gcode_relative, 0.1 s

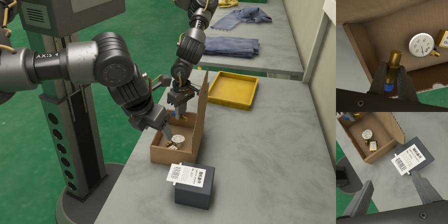R 524 -251 274, 6 46 -88, 99 -14 -1, 69. L 436 76 93, -1 1 -100, -27 -96 -1, 19. Base. Camera 841 -770 750, -40 72 -57, 88 48 0

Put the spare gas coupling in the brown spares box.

T2 G91 G1 X0.2 Y-0.9 Z-17.3 A0.0 B-0.1 C0.1 S10.2
